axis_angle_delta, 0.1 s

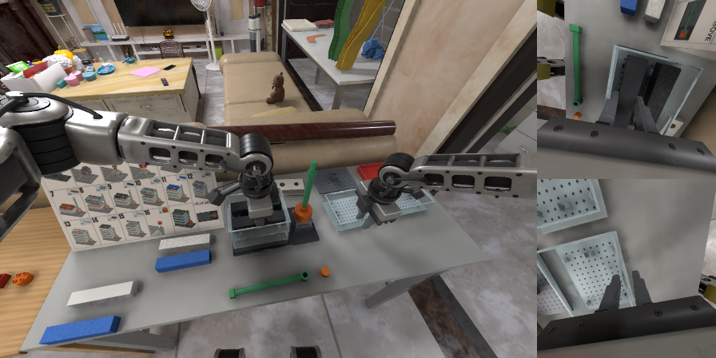R 415 -288 802, 0 0 -100, -98 -20 0, 22. L 386 16 876, 0 0 -100, 99 16 0, 28. Base. Camera 119 -2 1314, 68 -2 -74, -3 -100 0

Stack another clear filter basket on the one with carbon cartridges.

right position: 0.0 0.0 -0.1; rotation: 1.00 -0.03 0.00 0.5; gripper: 0.0
left position: 0.0 0.0 -0.2; rotation: -0.79 -0.22 -0.57 0.1; gripper: 0.0
